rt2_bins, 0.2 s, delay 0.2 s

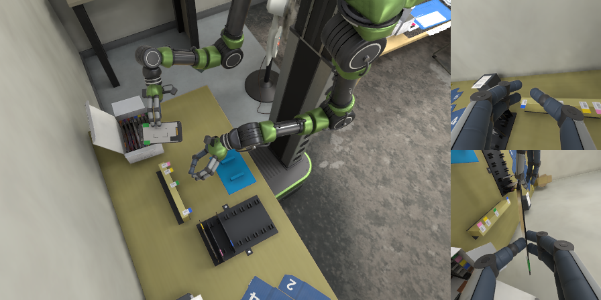R 562 -88 1045, 45 84 -32, 19 26 95, 0, tips 0 -7 144, 12 7 147, -12 7 146. L 540 142 1007, 94 20 -29, 9 -93 -35, 13, tips 0 15 145, 12 -15 146, -12 -15 147. Base. Camera 673 537 1963, -25 -38 -89, -84 55 0

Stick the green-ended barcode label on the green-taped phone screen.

0 127 125 130 118 117 153 255 128 128 128 128 128 128 128 128 128 128 123 118 157 125 119 229 128 128 128 128 128 128 128 128 128 128 128 128
